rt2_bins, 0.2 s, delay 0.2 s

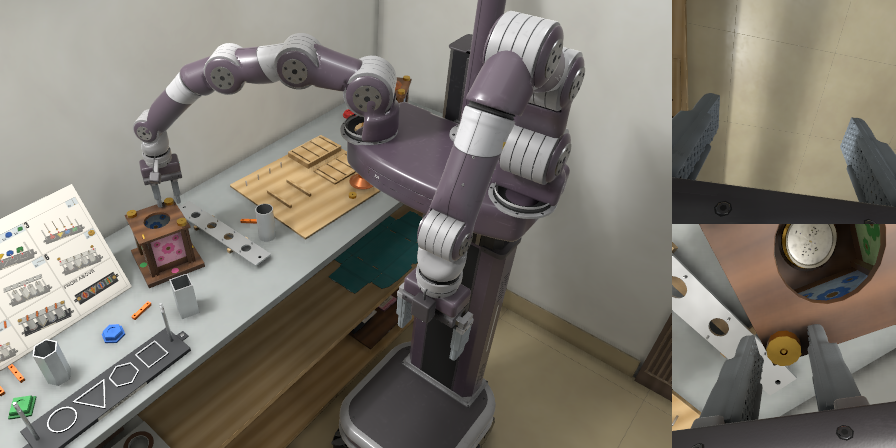R 341 -641 161, 0 0 -100, 87 -49 0, 37. L 389 206 332, 0 0 -100, 0 100 0, 94. Base. Camera 959 502 1108, -57 -50 -65, -66 75 -1

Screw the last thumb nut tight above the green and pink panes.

0 121 131 141 128 128 135 154 128 128 128 128 128 128 0 128 128 128
